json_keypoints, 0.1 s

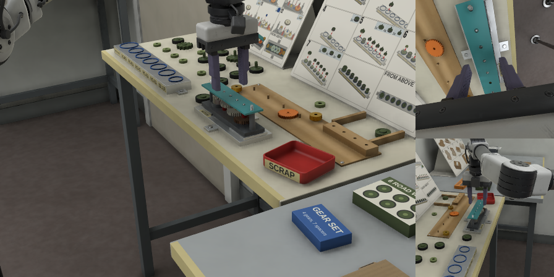R 684 53 93, 0 -1 -100, -96 -28 0, 49. Camera 479 -1053 508, 13 89 -43, 98 -17 -6
{"arm": {"points": [684.1, 54.3, 213.3, 717.5, 63.1, 93.3, 651.1, 43.6, 93.4]}}

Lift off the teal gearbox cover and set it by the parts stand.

{"arm": {"points": [685.1, 54.4, 199.3, 718.4, 63.4, 79.3, 652.2, 43.3, 79.4]}}
